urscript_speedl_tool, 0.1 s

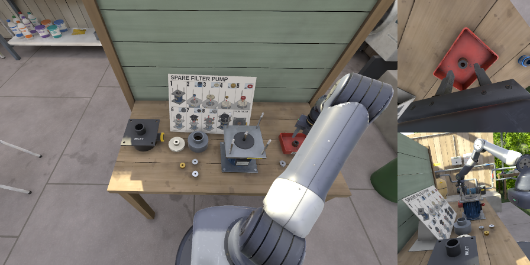R 498 732 496, 0 100 0, 81 0 -59, 50. Base. Camera 800, 0 81 59, 100 0 0

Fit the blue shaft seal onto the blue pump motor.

speedl(in_tool([-0.049, 0.159, -0.120, 0.00, 0.01, -0.27]), a=5)
rq_move(140)
set_base([0.000, 0.000, 0.00])
